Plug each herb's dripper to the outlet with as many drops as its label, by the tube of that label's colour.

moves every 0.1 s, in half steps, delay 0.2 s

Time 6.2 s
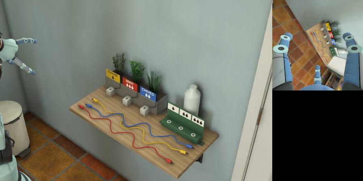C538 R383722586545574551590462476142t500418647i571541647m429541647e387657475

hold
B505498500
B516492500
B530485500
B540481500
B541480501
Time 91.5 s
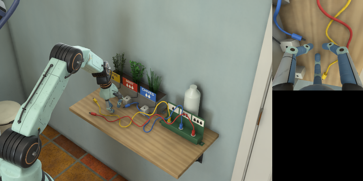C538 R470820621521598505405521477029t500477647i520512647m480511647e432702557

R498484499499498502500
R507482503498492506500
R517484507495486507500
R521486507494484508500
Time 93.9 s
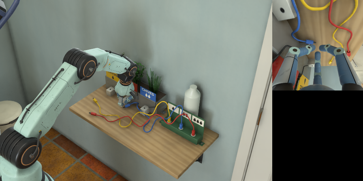C538 R484811620490597523401491494019t500482646i515509646m485509646e447702548

R520506500517560501500i501500500
R517506501509556499500
R516506503503548499500
R517506505501538498500
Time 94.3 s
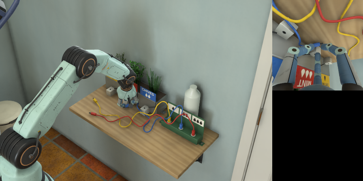C538 R489812620501594535406489532022t500481647i516510647m483510646e447698545

R518506503500528500500
R512504503500516500500
hold
hold
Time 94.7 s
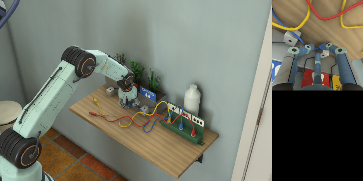C538 R492813621510593534417489555022t500481647i517510647m483510646e446698546

hold
R503510503
R505520504
R505526504
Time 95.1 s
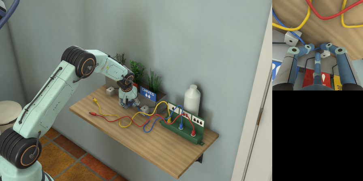C538 R493813621511593534418489556022t500481647i517510647m483510646e446699546

R503524503
R501520503
R500516500
R496508498
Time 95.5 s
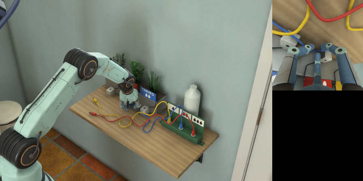C538 R494819622510594534418489556022t500481647i517510647m483510646e447702548

R492502494
R486500492
R482500490
R477500488
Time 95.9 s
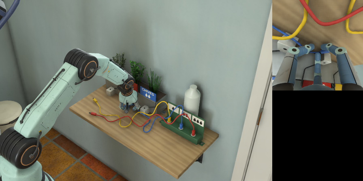C538 R492820621511593534418489556022t500481647i516509646m483510646e447703548

R472502488
R470500489
R469502491
R472502495
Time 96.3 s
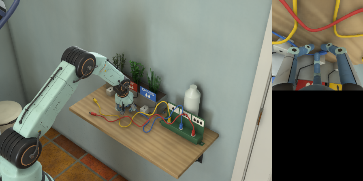C538 R486820618511593534418489556022t500481647i516509646m483509646e444699547

R478498495
R490490498i502501501
R500482500500498500500
R501472503495484502500
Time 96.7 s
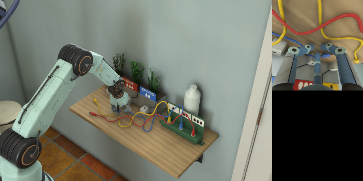C538 R482819617511593534418489556022t500481647i516509646m483510646e442696547

R498466506490468502500
R497476507486454503500
R497488507483446504500
R496494509482442501500
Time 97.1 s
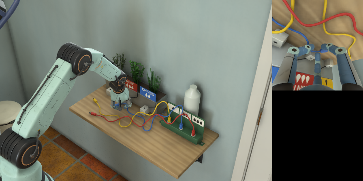C538 R481814618504595531410491542023t500481647i517510647m483510646e442695545

R493496510481440498500
R492498509482440497500
R492498509483440495500
R492498509483442493500
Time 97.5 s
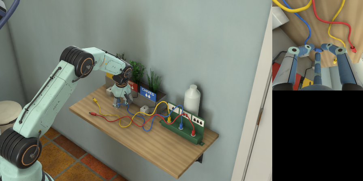C538 R480812620493598516400493500023t500481647i517510647m483510646e444701549

R491498511484442491500
R492498509487448490500
R492498508489456491500
R493498506491464492500
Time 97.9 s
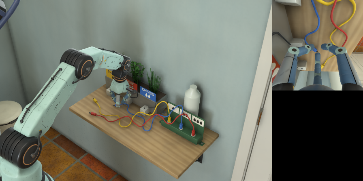C538 R478812621496600500411496454023t500481647i517510647m483510646e441708555

R493500506494472493500
R496500505497484497500
hold
hold
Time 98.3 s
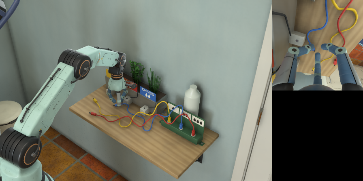C538 R477812623501600495423497437023t500481647i517510647m483510646e439709557

R497500503507504494500t500497500i502501500m497501501
R495502507513506490500
R492502508516508487500i502501500
R495502507518508484500m499501500
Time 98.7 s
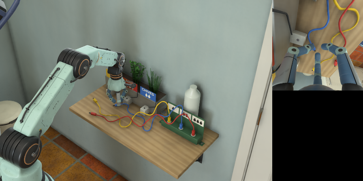C538 R476812623503600498422501437025t500479647i518510647m482510647e439708557

R495502507520510483500
R493504506521510481500
R493502506520510483500
R493502506517508486500
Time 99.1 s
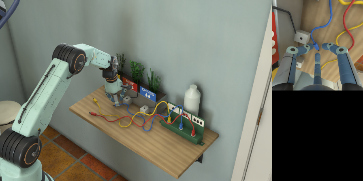C538 R475813625518598513419522445028t500478647i519511647m481511647e434699554

R495502507512506488500
R497502507509504489500
hold
R497500501503502499500
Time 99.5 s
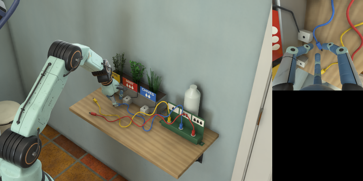C538 R475813627528594521420535452028t500478647i519511647m481511647e432696553

hold
hold
R502512501497502501500
R504524502497506503500
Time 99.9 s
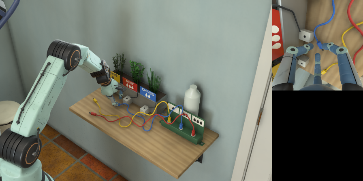C538 R474813627529593522419536453028t500478647i519511647m481511647e431696553

R507526503497506503500
R507524503497504501500
R505518504
R503514503
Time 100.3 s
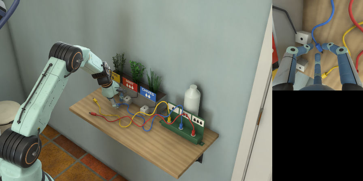C538 R475817627528594519417534455028t500478647i519511647m481511647e432699555

R502508501
hold
hold
R502500501t500505500i496498500m505497500
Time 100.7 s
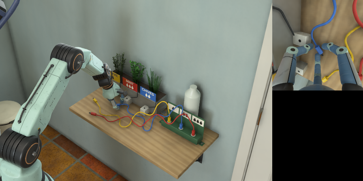C538 R476820628528594519417534455028t500478647i519511647m481511647e433702557

Rt500506500
Ri495497500m505497500
Rt500506500i495497500m505497500
Rt500502499i497499499m503498499
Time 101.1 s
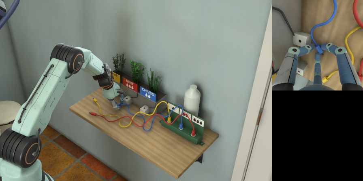C538 R476820628528594519417534455021t500482647i517510647m484509647e433702557

Rt500505497i493496496m507497496
Rt500508495i489493493m510495494
Rt500505498i493495496m506498497
Rm504500499
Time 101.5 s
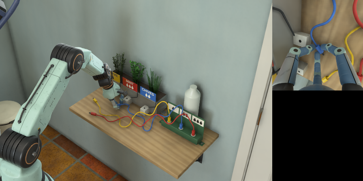C538 R476820628528594519417534455015t500485646i515509647m487506645e433702557

R500498500i493494496m502502500
R500496500t500504498
R501492498
R499486497i493493496m503502499
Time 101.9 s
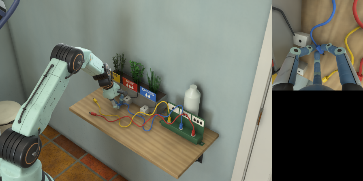C538 R476820628528594519417534455015t500485646i515510647m488506645e433702557

R495482496
R494476493
R494468493
R494462493i492492495m503502499
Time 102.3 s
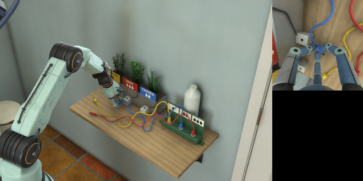C538 R476816627528594519417534455015t500485646i516509647m488506645e433700555

R492464492
R496478494
R498492499
hold
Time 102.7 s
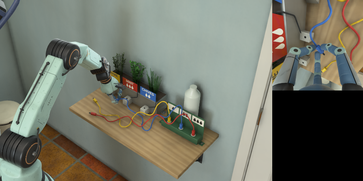C538 R474809626528594519417534455015t500485646i516509647m488506645e431694552

hold
R516492494489504495500t500505498i490491494
R529484488479506487500i489490493m504501499
R530482487472508479500t501506497
